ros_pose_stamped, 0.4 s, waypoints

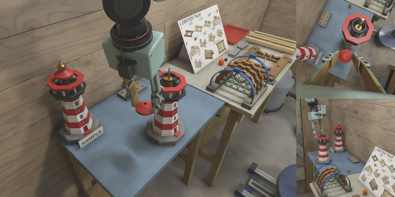R 714 703 238, 8 -23 -97, -96 -28 -1, 60. Camera 375 1061 664, 52 -57 -64, -74 -67 0
pose: {position: {x: 0.7143, y: 0.7032, z: 0.2378}, orientation: {x: 0.793, y: -0.596, z: 0.101, w: 0.071}}
gripper: {position: 0.0602}

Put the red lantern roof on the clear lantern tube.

pose: {position: {x: 0.7303, y: 0.6764, z: 0.3379}, orientation: {x: 0.791, y: -0.598, z: 0.101, w: 0.077}}
gripper: {position: 0.0377}
